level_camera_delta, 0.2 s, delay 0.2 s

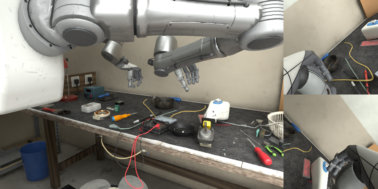R 199 159 899, 35 92 16, 50 -33 80, 45, tips 14 20 134, 25 81 135, 7 81 135, -11 83 131. L -33 202 1099, 12 98 13, -68 17 -71, 5, tips 17 -35 122, 18 -67 124, 7 -47 80, -11 -44 71. Camera 389, 0 22 98, 100 1 0

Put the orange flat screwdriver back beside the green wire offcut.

R430506527492469483499t500500500i500500500m500500500r500500500 L433494548503490499499t500500500i500500500m500500499r500500500
